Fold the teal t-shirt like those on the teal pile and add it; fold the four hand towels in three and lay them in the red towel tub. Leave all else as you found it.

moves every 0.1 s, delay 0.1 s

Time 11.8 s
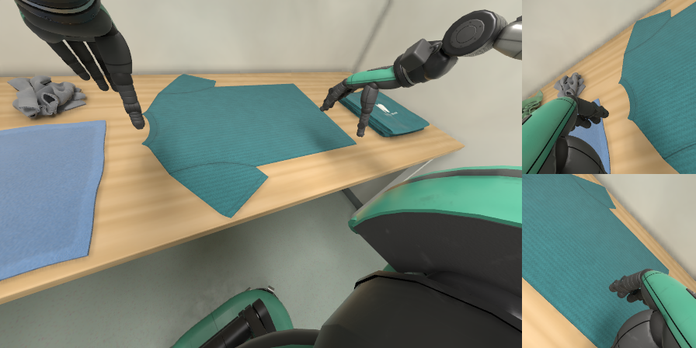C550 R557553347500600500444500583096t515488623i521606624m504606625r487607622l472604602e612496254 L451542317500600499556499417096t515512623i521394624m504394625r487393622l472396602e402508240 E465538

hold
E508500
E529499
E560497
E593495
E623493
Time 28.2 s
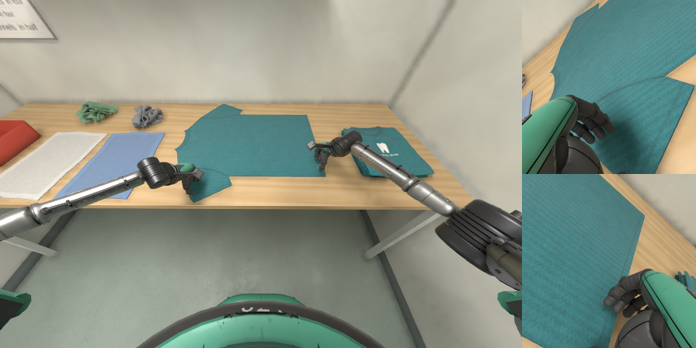C549 R559632381500600500501500600050t515515624i521580625m504579625r488580622l473582609e592571279 L435632349501600500500500400049t515485624i521421626m504421625r488420622l473418609e381559262 E500546

R500508499 L502508499
L501504500
hold
hold
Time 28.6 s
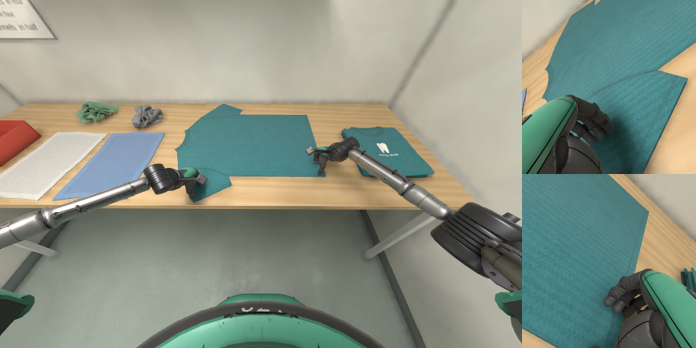C549 R559636381500600500501500600050t515515624i521580625m504579625r488580622l473582609e591572278 L436636348500600500500500400049t515485624i521421626m504421625r488420622l473418609e382561262 E500546

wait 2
R501502500 L500501500
R500503500 L500503500
R500503499
R500502499
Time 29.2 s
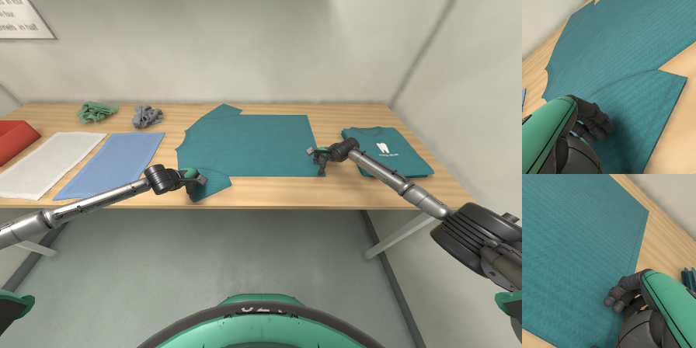C549 R559636381500600500501500600049t515515624i521580625m504579625r488580622l473582609e591573278 L436637348500600500500500400049t515485624i521421626m504421625r488420622l473418609e383562262 E500546

hold
hold
R500503499m500501500 L500501500
R500504499i500499501m500501501 L500503500
Rt499499500
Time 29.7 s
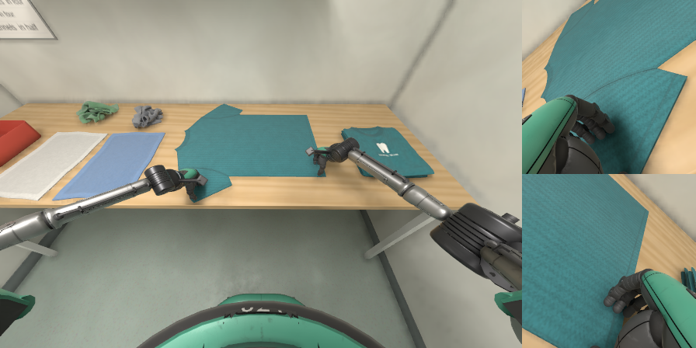C549 R560636381500600501501499600050t515515624i521580625m504579625r488580622l473582609e591573278 L436637348500600500500500400049t515485624i521421626m504421625r488420622l473418609e383562262 E500546

hold
R500505500
L500500500500501500500
R500505499
L500500501500500500500
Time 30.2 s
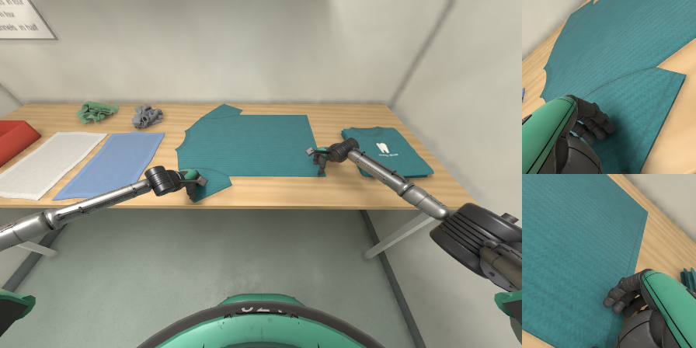C549 R560636381500600501501499600050t515514624i521579626m504578625r488580622l473582609e591573279 L436638348501600500499500400049t515485624i521421626m504421625r488420622l473418609e383562262 E500546

L501500501
Ri501501499m500502500 L501501501
L500502500
Rm500503501 L500502500
Rt500500501
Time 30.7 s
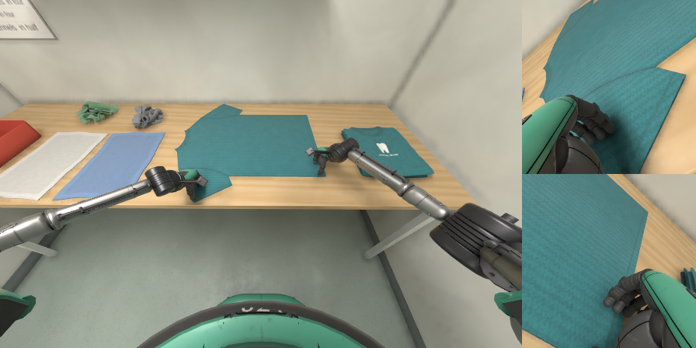C549 R559636381500600501501499600050t515514624i521579625m504579625r488580622l473582609e591573279 L436638348501600500499500400049t515485624i521421626m504421625r488420622l473418609e383562262 E500546

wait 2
L500502501
Ri500500501 L500503501
hold
Rt500499500 L500503500
Rt501499499
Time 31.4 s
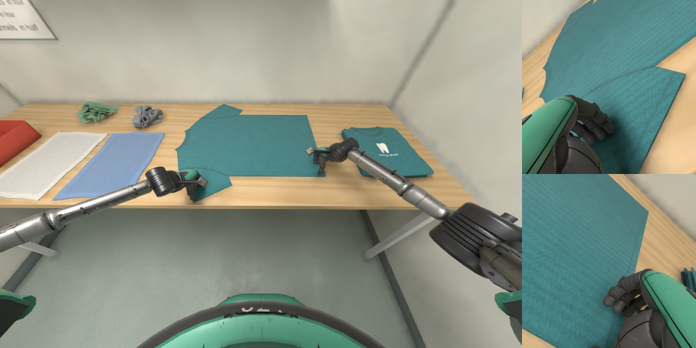C549 R559636381500600501501499600049t515515625i521579626m504579625r488580622l473582609e591573279 L436638349501600500499500400050t515486624i521421626m504421625r488420622l473418609e383562263 E500546

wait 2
R500504499t500504500i500495500m500496500r500495500l500495500 Lt500496500i500505500m500504500r500505500l500505500
R500503499t500505500m500495500 Lt500495500m500505500l500506500
Ri500495500r500495500l500495500 Li500506500m500505500r500505500l500506500
Rt500504500i500494500m500495500r500495500l500495500 L500503500t500495500i500506500m500505500r500505500l500506500
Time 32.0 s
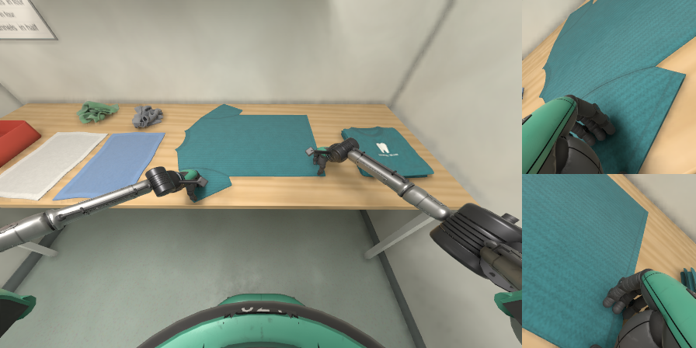C549 R559636381500600501501499600045t515517624i521577626m504577625r488577622l473578609e591573279 L436638349501600500499500400046t515484624i521424626m504424625r488424622l473422609e383562262 E500546

Rt500504500i500494499m500495500r500495500l500495500 Li500506500m500505500r500505500l500505500
Ri500493499m500495500r500495500l500495500 Lt500496500i500506500m500505500r500505500l500505500
Rt500504500i500494500m500495500r500495500l500495500 Lt500495500i500507500m500505500r500505500l500505500
Rt500504500m500495500r500495500l500495500 Li500507500m500505500r500505500l500505500
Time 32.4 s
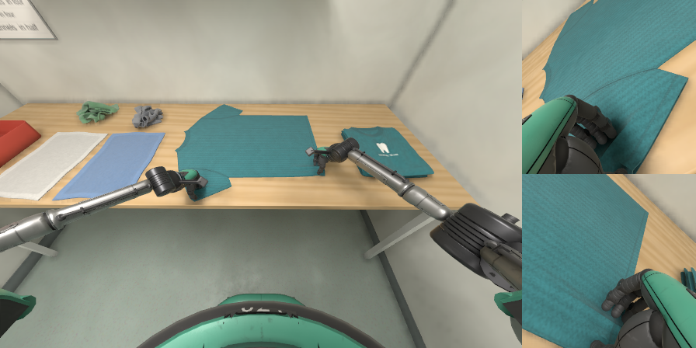C549 R559636381500600501501499600035t515521624i521571625m504571625r488570622l473572609e591573279 L436638349501600500499500400036t515481624i521430626m504430625r488430622l473430609e383562262 E500546

Rt500504500i500495500m500495500r500495500l500495500 Lt500495500i500507499m500505500r500505500l500505500
Rt500504500i500494500m500495500r500495500l500495500 Lt500495500i500508499m500505500r500505500l500505500
Rt500504500i500494500m500495500r500495500l500495500 Lt501495500i500507499m500505500r500505500l500505500
Rt499505500i500494500m500495500r500495500l500495500 Lt501494500m500505500r500505500l500504500
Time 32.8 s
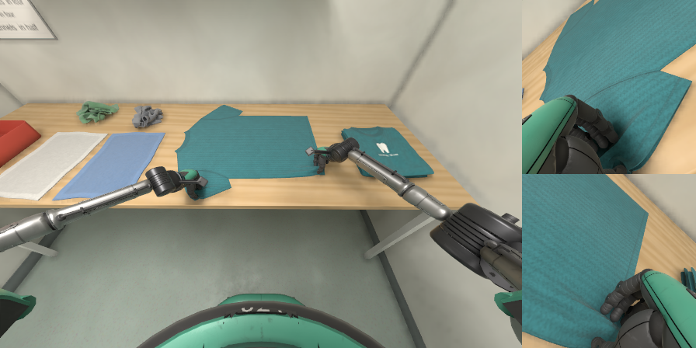C549 R559636381500600501501499600026t516525624i521566626m504565625r488565622l473566609e591573279 L436638349501600500499500400026t514477625i521437626m504435625r488436622l473435609e383562262 E500546

Rt499505500i500493500m500495500r500495500l500495500 Lt501494500i500505500m500505500r500505500l500504500
Rt500505500i500493500m500495500r500495500l500495500 Lt500494500i500505500m500505500r500505500l500504500
Rt500505500i500493499m500495500r500494500l500495500 Lt500493500i500505500m500505500r500505500l500504500
Rt500505500i500492499m500495500r500494500l500495500 Lt500493500i500506500m500505500r500505500l500505500
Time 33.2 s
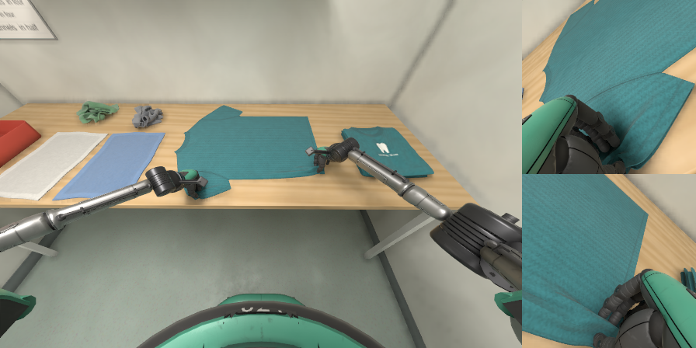C549 R559636381500600501501499600014t515530624i521560626m504560625r488558622l472560609e591573279 L436638349501600500499500400015t515472625i521443626m504441625r488442622l473441609e383562262 E500546

Rt500505500i500493500m500495500r500494500l500495500 Lt500493500i500506500m500505500r500505500l500505500
Rt500506500i500494500m500495500r500494500l500495500 Lt500493499i500506499m500506499r500506500l500505500
Rt500506500i500493499m500495500r500494500l500495500 Lt500492499i500506498m500506499r500506500l500505500
Rt500507500i500494498m500494500l500495500 Lt500492500m500506500r500505500l500505500
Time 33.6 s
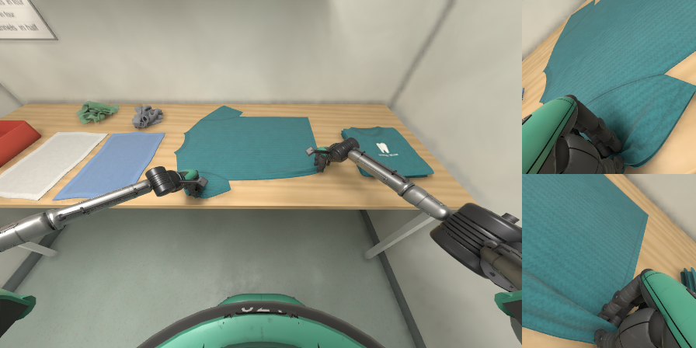C549 R559636381500600501501499600003t515534625i522552626m504554626r487550622l472553609e591573279 L436638349501600500499500400002t515466625i521449626m504447625r488449622l473447609e383562262 E500546

Rt500503499m500494499 Lt500498499m500505500
Rt500511497i499494498m500497498 Lt501490497i499504499m500502499
Rt502525491i498487495m501494496 Lt503476491i498511495m500506496
Rt504536484i497481492m501491495 Lt504465485i498517493m501509495
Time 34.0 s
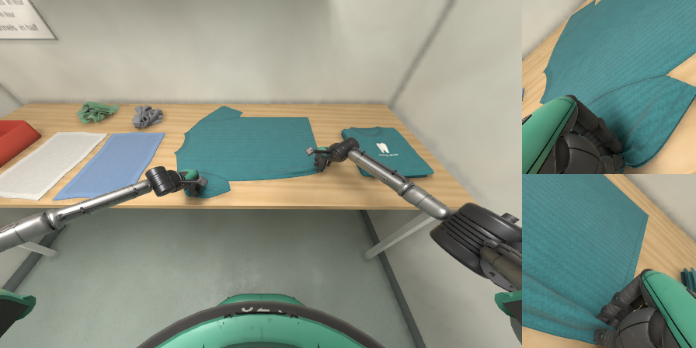C549 R559636381500600501501499600001t515534626i522551626m504551626r488547622l472549609e591573279 L436638349501600500499500400000t515465625i521451625m504450626r488453622l473451609e383562262 E500546

Rt505539481i497479490m501490495 Lt505462482i498520491m501510495
hold
Rt505539481
R501503500i498479490m500490495
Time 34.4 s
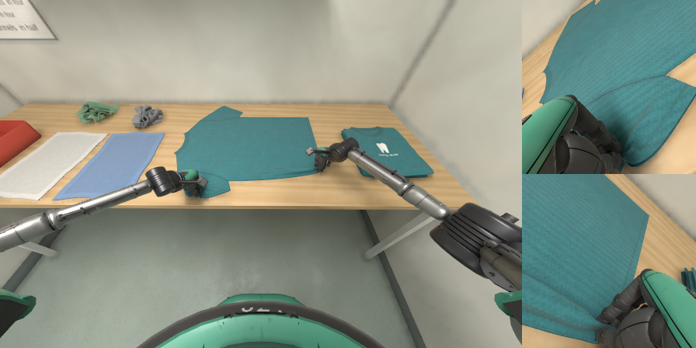C549 R559636381500600500501500600000t514536625i521550626m505550625r488547622l472549609e591573279 L436638349501600500499500400000t514460624i521455624m504450626r488453622l473451609e383562262 E500546

R501501500 L499501500t505465482m501512494
R501498500 L499498499
R501493499 L499493499
R500489498 L499489498
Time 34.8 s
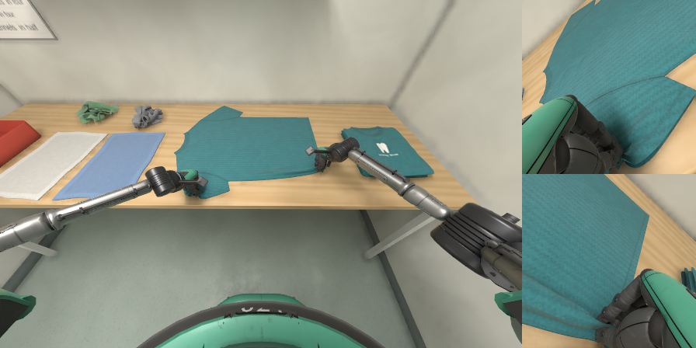C549 R559636381500600500501500600000t515536625i521551626m503550625r488547622l472549609e591573278 L436638348501600500499500400000t513458624i521455624m501449626r488453622l473451609e383562262 E500546

R500487497 L499488497m504513493
R500488498e506493500 L500488497
R500490498 L501490499t507469484m504514493
R500494499 L500493500
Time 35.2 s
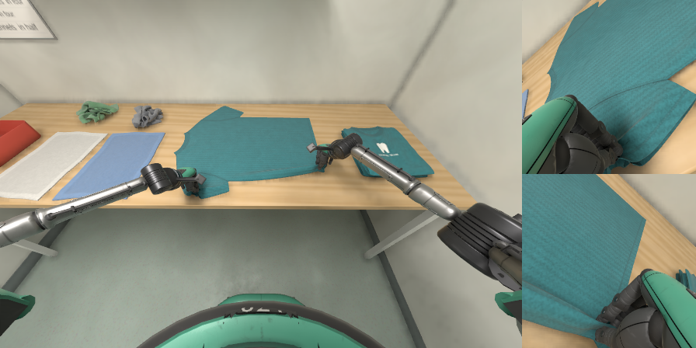C549 R559631380500600500501500600000t515536625i521551626m503550625r488547622l472549609e594570278 L436633347501600500499500400000t511453622i521455624m501448627r488453622l473451609e381560261 E500546

R501497500
Lm502515492
L500499499
hold
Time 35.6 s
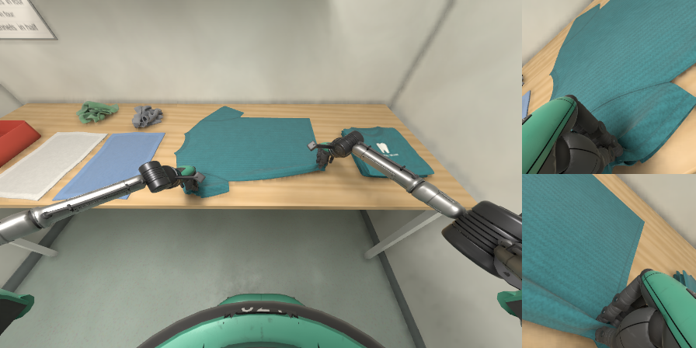C549 R559630380500600500501500600000t515536625i521551626m503550625r488547622l472549609e594570278 L436632347500600500499500400000t513453622i521455624m504447628r488453622l473451609e381559261 E500546

hold
Lt507474485
hold
hold
Lt503504502i500496501m496504496r500496500l500496500
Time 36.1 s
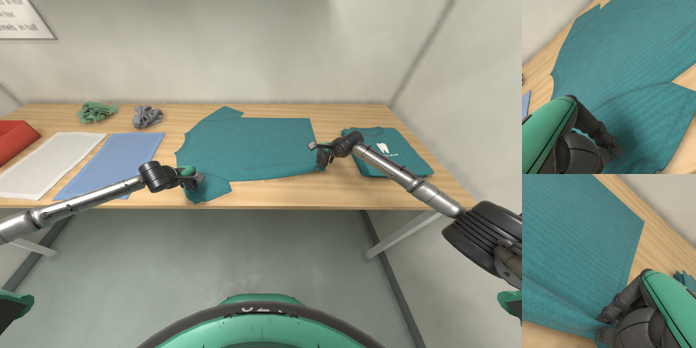C549 R560630380500600500501500600000t515536625i521551626m503550625r488547622l472549609e594570278 L436632347501600500499500400000t512451622i521455624m508447629r488453622l473451609e381559261 E500546

hold
Lt504502501i500498500
Lt506483493i499509496m500510495
Lt506485493i499508496m501509495
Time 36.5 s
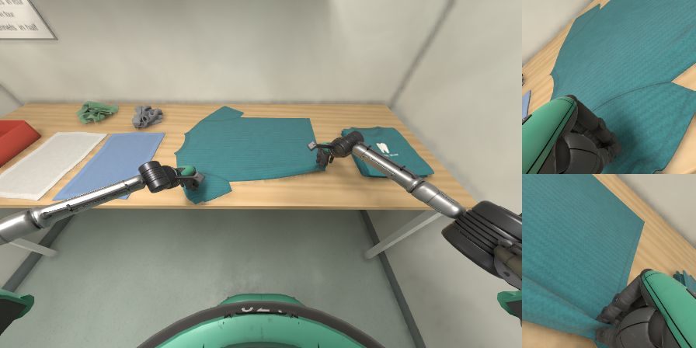C549 R560630380500600500501500600000t514536625i521551626m503550625r488547622l472549609e594570278 L436632347501600500499500400000t511451622i521453624m503446627r488449622l473448609e381559261 E500546

Lt504493497i500504499m501507497
Lt503503501i500498501m501504498
Lt503505501i501497501
Lt502505501m500503498
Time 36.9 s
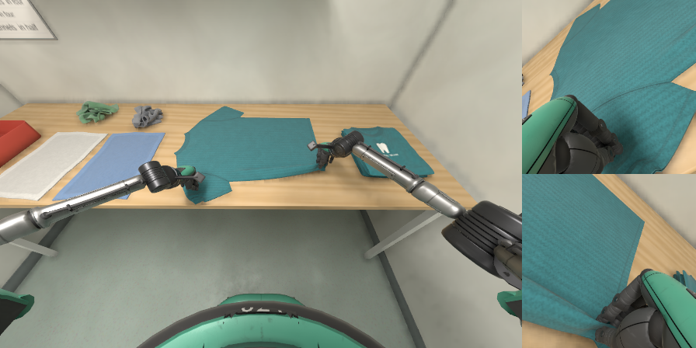C549 R559630380500600500501500600000t514536625i521551626m503550625r488547622l472549609e594570278 L436632347501600500499500400000t511452622i522452625m503446627r488449622l473447609e381559261 E500546

Lt502503501i501498501
Li501498501r500499500l500499500
L501500501t502513503i501489503m500493501r499491501l498491502
L502500501t501529503i503475503m500478501r499477501l498479502
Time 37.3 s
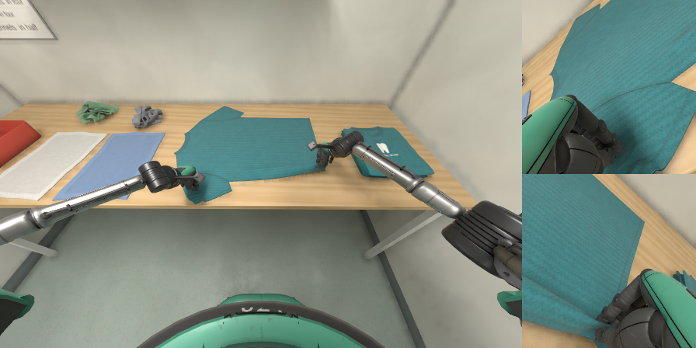C549 R559630380500600500501500600000t514536625i521551626m503550625r488547622l472549609e594570278 L436632347501600500499500400000t511454622i522451625m503445627r487447622l472445610e381559261 E500546

Lt501537502i501465502m499468501r500474500l500471500
Lt501527500i500471500m501478499r501476499
Lm501488498l501486498
Li498493498m501497498r500493499l501494499
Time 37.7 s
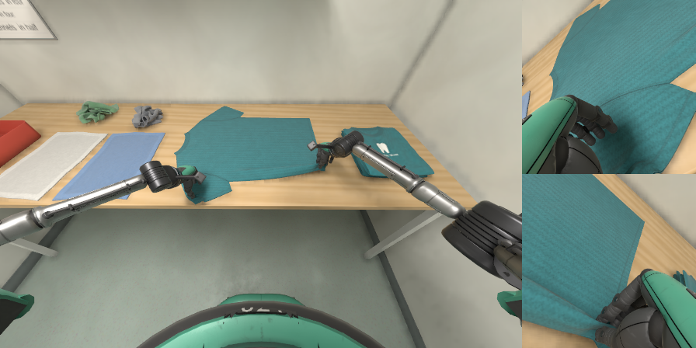C549 R559630380500600500501500600000t514536625i521551626m503550625r488547622l472549609e594570278 L436632347501600500499500400058t513490624i523417627m503417627r488418622l472416610e381560261 E500546

Lt501501500
Li499499499
Lt501500500
Lt501500500i499501499m501500499
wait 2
L500500500
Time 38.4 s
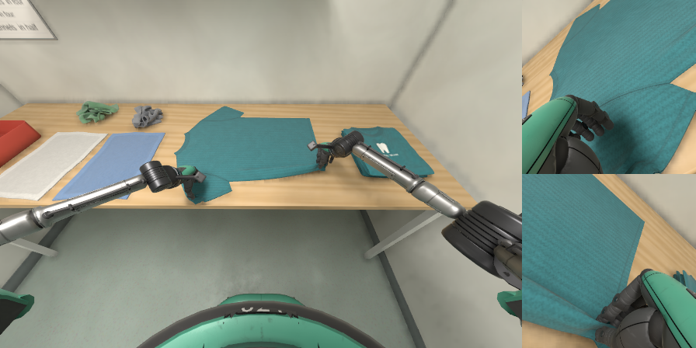C549 R560630380500600500501500600000t515536625i521551626m503550625r488547622l472549609e594570278 L436632347501600500499500400060t515491624i521416625m504415625r487415622l473413609e381560261 E500546

L500502500
L500503500
L500503500
L501503500
L501504500
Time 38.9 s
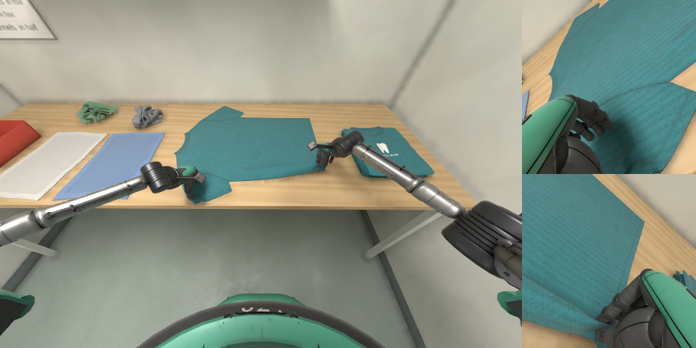C549 R560630380500600500501500600000t514536625i521551626m503550625r488547622l472549609e594570278 L436633347501600500500500400060t515491624i521416625m504415625r487415622l473413609e382560261 E500546

L500505500
L500506500
L500507499
L500507499
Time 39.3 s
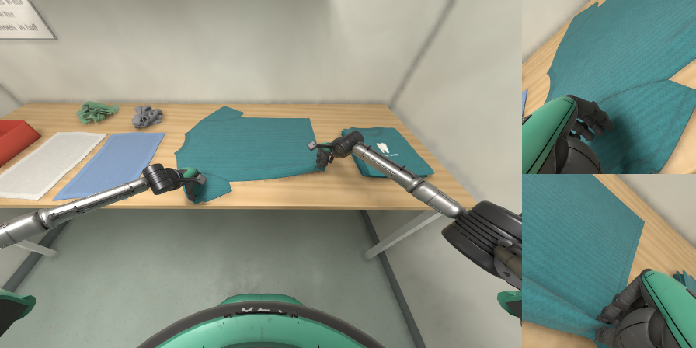C549 R559630380500600500501500600000t514536625i521551626m503550625r488547622l472549609e594570278 L436635348501600500499500400060t515491624i521416625m504415625r487415622l473413609e382561261 E500546

L500506500
L500505500
L500504500
L500504500
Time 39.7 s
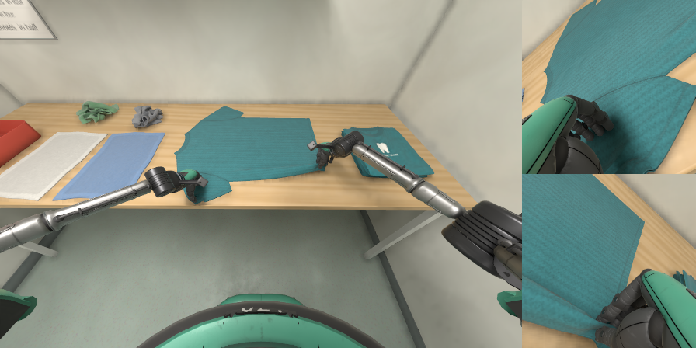C549 R559630380500600500501500600000t514536625i521551626m503550625r488547622l472549609e594570278 L436638347501600500499500400060t515491624i521416625m504415625r487415622l473413609e383562261 E500546

L500503500
L500502499
L500503499t501499500
Li500499500
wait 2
Lt501496500i500503500m500503500r500503500l500503500
Lt501494500i500505500m500505500r500505500l500504500
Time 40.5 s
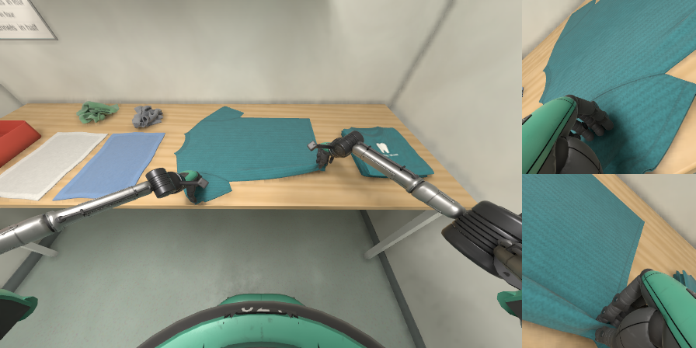C549 R559630380500600500501500600000t514536625i521551626m503550625r488547622l472549609e594570278 L436639348501600500499500400060t514491624i521416625m504416625r487416622l473414609e383563262 E500546

Li500505500r500505500l500504500
Li500505500m500505500r500505500l500504500
Lt500495500i500505500m500504500r500505500l500504500
Li500505500m500505500r500505500l500504500
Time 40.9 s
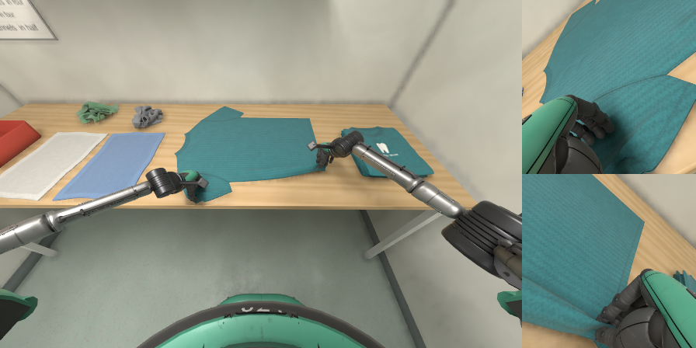C549 R559630380500600500501500600000t514536625i521551626m503550625r488547622l472549609e594570278 L436639348501600500499500400051t515487624i521421625m504421625r487423622l473420609e383563262 E500546

Lt500495500i500505500m500504500r500505500l500504500
Li500505500m500504500r500505500l500504500
Lt500495500i500505500m500504500r500505500l500504500
Li500505500m500504500r500505500l500504500
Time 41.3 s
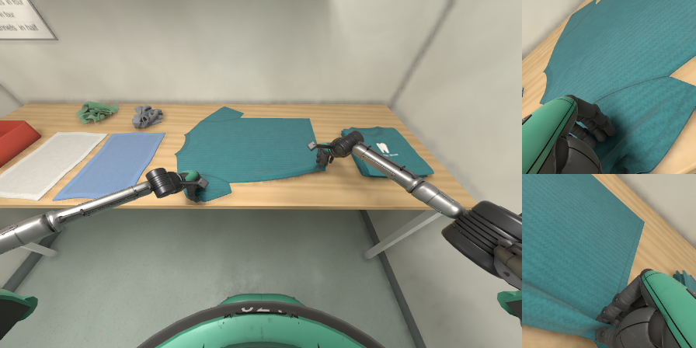C549 R559630380500600500501500600000t514536625i521551626m503550625r488547622l472549609e594570278 L436639348501600500499500400044t515484624i521426625m504425625r487428622l473424609e383563262 E500546

Lt500495500i500505500m500504500r500505500l500504500
Lt501495500i500506500m500504500r500505500l500504500
Li500506500m500504500r500505500l500504500
Lt500495500i500506499m500504500r500505500l500505500
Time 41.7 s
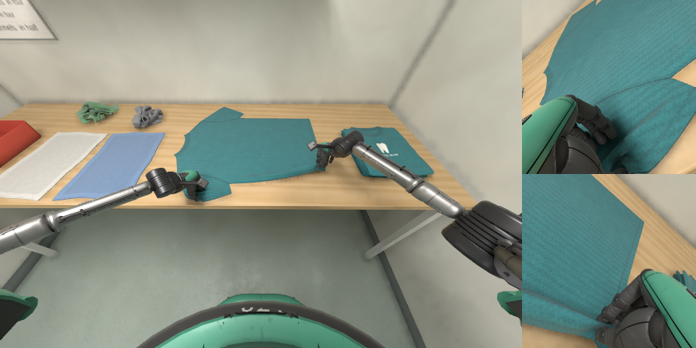C549 R559630380500600500501500600000t514536625i521551626m503550625r488547622l472549609e594570278 L436639348501600500499500400034t515480624i521431626m504430625r487435622l473430609e383563262 E500546

Lt500495500i500507499m500504500r500505500l500505500
Lt500495500i500506500m500504500r500505500l500505500
Lt500495500m500504500r500505500l500505500
Lt500495500i500505500m500505500r500505500l500505500
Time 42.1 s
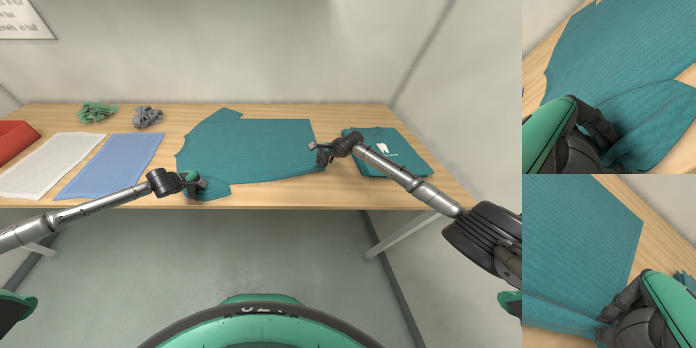C549 R559630380500600500501500600000t514536625i521551626m503550625r488547622l472549609e594570278 L436638348501600500499500400025t515476624i521437626m504434625r487441622l473436609e383563262 E500546

Lt500495500i500507499m500505500r500505500l500505500
Lt500494500m500505500r500505500l500505500
Lt500494500i500506500m500505500r500505500l500505500
Lt501494500i500505500m500505500r500506500l500505500
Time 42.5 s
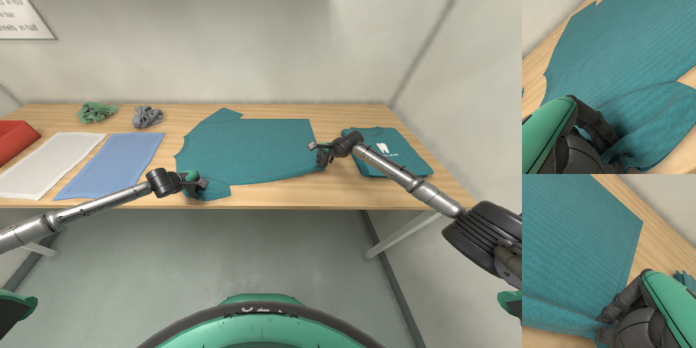C549 R559630380500600500501500600000t514536625i521551626m503550625r488547622l472549609e594570278 L436638348501600500499500400015t514471625i521443626m504440625r487447622l473442609e383563262 E500546

Lt501494500i500505500m500505500r500506500l500506500
Lt500494500i500507500m500505500l500506500
Lt500493500i500506499m500505500l500506500
Lt500493500i500506499m500505500
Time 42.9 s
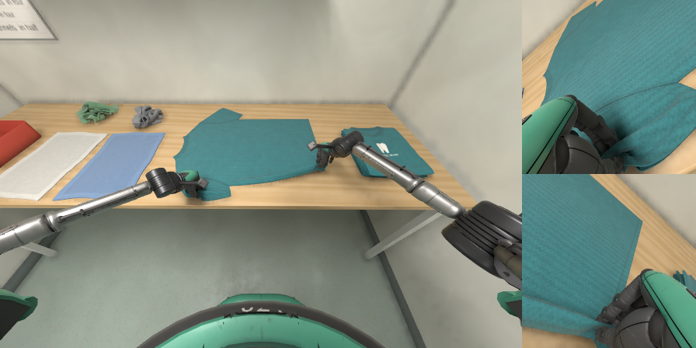C549 R559630380500600500501500600000t514536625i521551626m503550625r488547622l472549609e594570278 L436638348501600501499501400005t515466625i522447626m504444626r487453622l473449610e383563262 E500546

Lt500492499i499505498m500506499
R499500500 Lt500497499m500506500
Li499503499m500507499
L499504499t501490497m500502498
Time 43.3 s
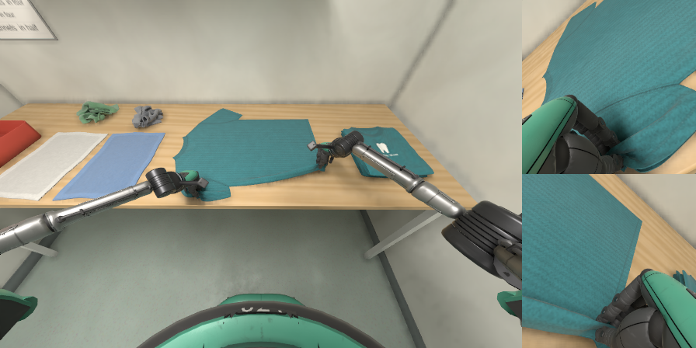C549 R559630380500600500501500600000t514536625i521551626m503550625r488547622l472549609e594570278 L436638348501600501499501400002t515466626i521449625m504449626r487453622l473452610e383563262 E500546

Lt501485496i500505498m500501498
Lt502481494i499507497m500502497
Lm500503498
hold
Lt502483495
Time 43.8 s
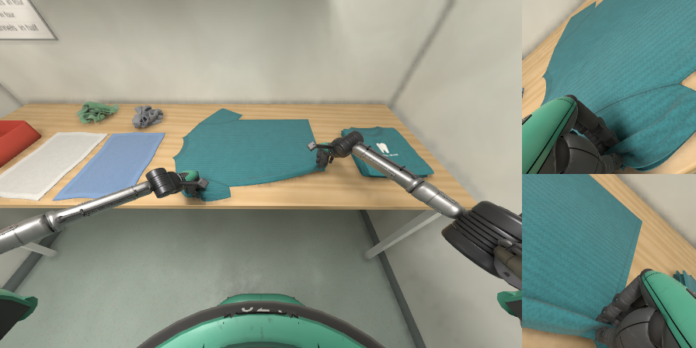C549 R559630380500600500501500600000t514536625i521551626m503550625r488547622l472549609e594570278 L437638348501600500499500400001t514464625i521448626m504448625r487453622l473452610e383563262 E500546

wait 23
L499502500
L499499499
L499496499
L499493499
L499491499
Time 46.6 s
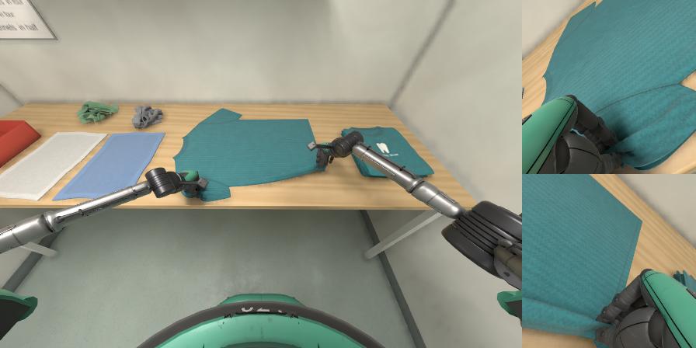C549 R559630379500600500501500600000t514536625i521551626m503550625r488547622l472549609e594570278 L436637347501600500499500400001t514463625i521447626m504447626r487453622l473452610e382562261 E500546

L500490499
L500490499
L500491499
L500493499
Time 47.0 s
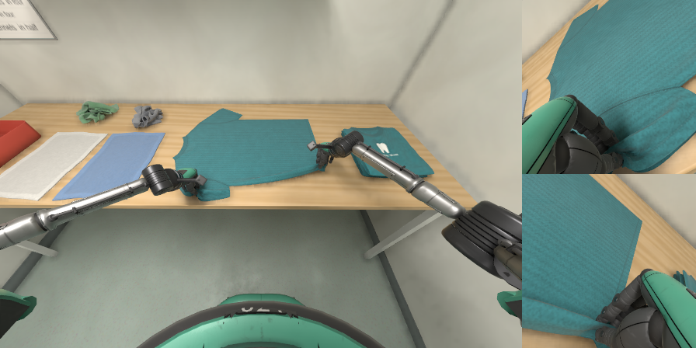C549 R559630380500600500501500600000t514536625i521551626m503550625r488547622l472549609e594570278 L436634347501600500500500400001t514463625i521447626m504447626r487453622l473452610e381560261 E500546

L500495499
hold
hold
hold
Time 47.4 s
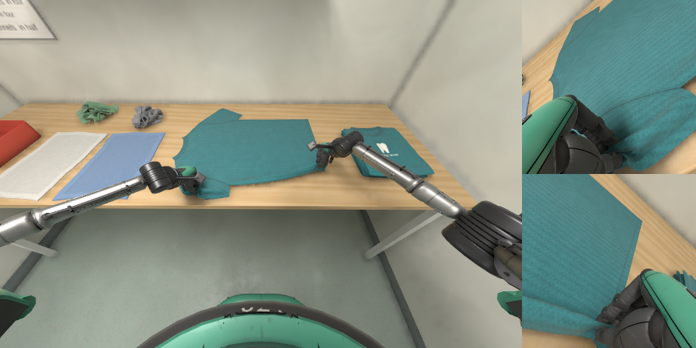C549 R559630380500600500501500600000t514536625i521551626m503550625r488547622l472549609e594570278 L436632347501600500499500400001t514463625i521447626m504447626r487453622l473452610e381560260 E500546

hold
L500499500
Le499496502
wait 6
R500499497 L500500497
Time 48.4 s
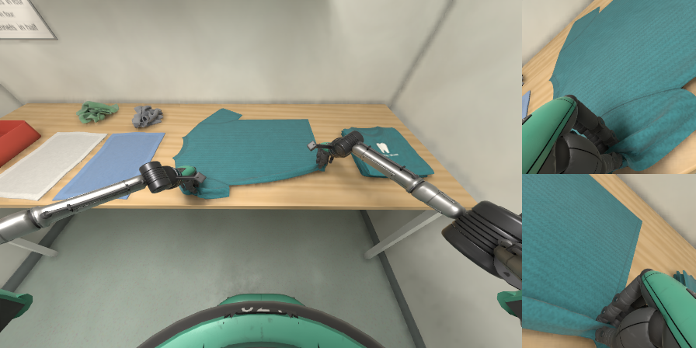C549 R559630380500600500501500600000t514536625i521551626m503550625r488547622l472549609e594570278 L436632347501600500499500400001t514463625i521447626m504447626r487453622l473452610e381559261 E500546

R500499494 L500500495
R501500489 L500499491
R500500484 L500499487
R500500479 L500500483
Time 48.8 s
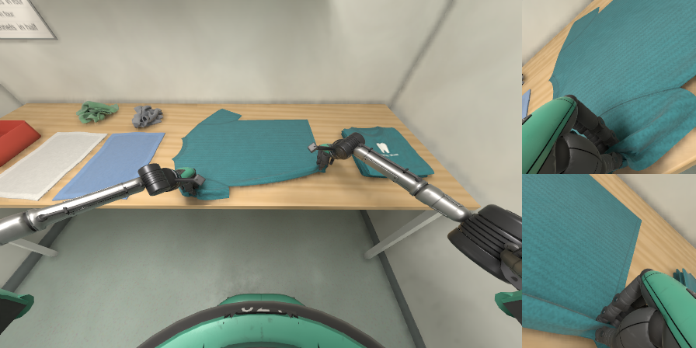C549 R559630376500600500501500600000t514536625i521551626m503550625r488547622l472549609e596570276 L436632344501600500500500400001t514463625i521447626m504447626r487453622l473452610e380558260 E500546

R500499477 L500499480
R500499476 L500499479
R500499475 L500499480
R500499475 L500500480
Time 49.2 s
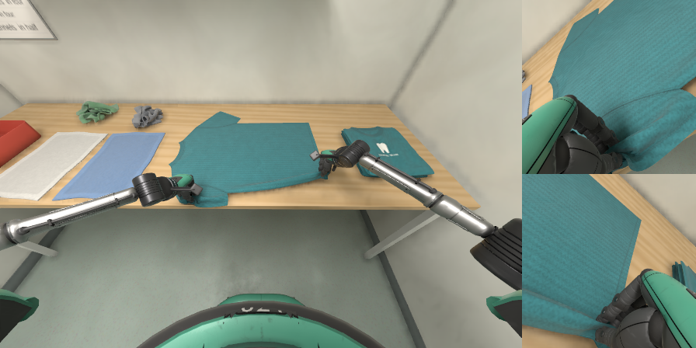C549 R559629367500600501501499600000t514536625i521551626m503550625r488547622l472549609e602570270 L436631336501600500500500400001t514463625i521447626m504447626r487453622l473452610e377556256 E500546

R500500476 L500500480
R500500476 L499500480
R500500476 L500500480
R500499476 L500500480
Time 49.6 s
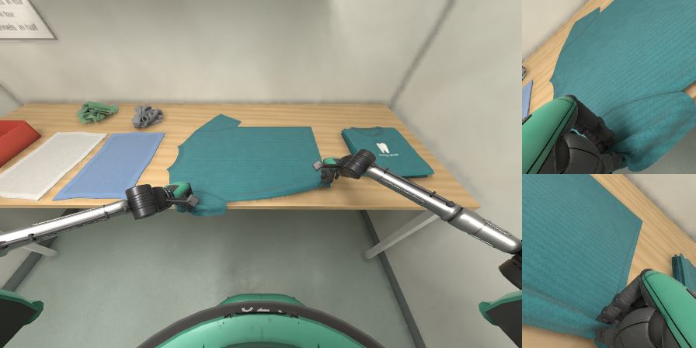C549 R559629356500600501501499600000t514536625i521551626m503550625r488547622l472549609e607569263 L436631328501600500500500400001t514463625i521447626m504447626r487453622l473452610e375553251 E500546

R500499476 L500500480
R500499476 L500499480
R500499476 L500499481
R500500478 L500499482
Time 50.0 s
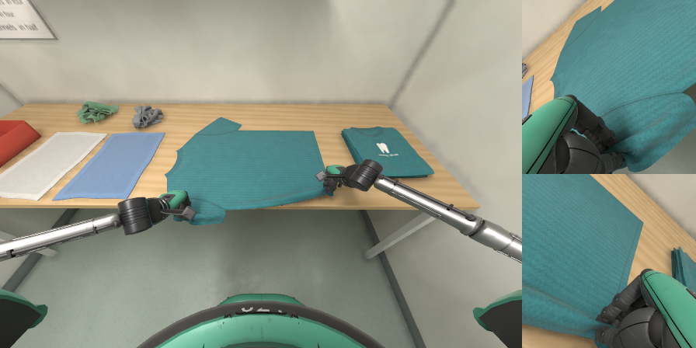C549 R559629347500600501501499600000t514536625i521551626m503550625r488547622l472549609e612567256 L436631319501600500500500400001t514463625i521447626m504447626r487453622l473452610e373550247 E500546

R500500481 L500500485
R500500487e506492495 L500500489
R500500492 L500500493
R500500497499500500500 L500500497
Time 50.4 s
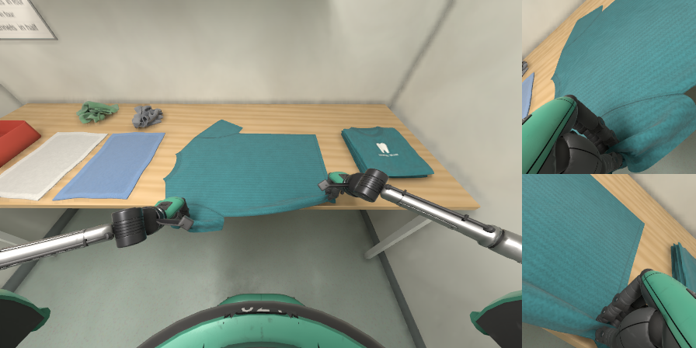C549 R559629340500600500501500600000t514536625i521551626m503550625r488547622l472549609e615564252 L436631314501600500500500400001t514463625i521447626m504447626r487453622l473452610e372547244 E500546

R500500499
hold
hold
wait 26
R500498500 L500496500
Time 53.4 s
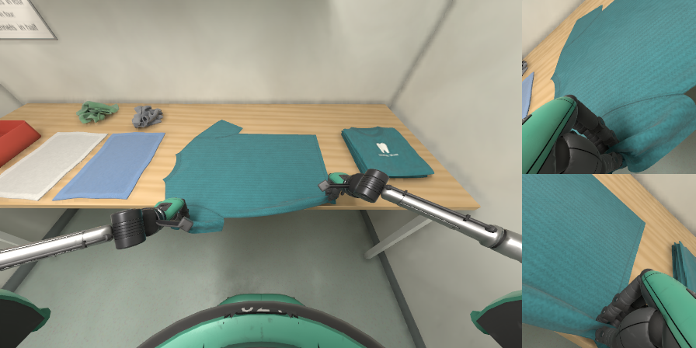C549 R559629339500600500501500600000t514536625i521551626m503550625r488547622l472549609e616563252 L436631313501600500500500400001t514463625i521447626m504447626r487453622l473452610e372547244 E500546

R500497500499500500500 L500492500
R500495501498500500500 L500485502499500500500
R500494502497500500500 L500480504498500500500
R500492504496500500500 L500475509497501500500
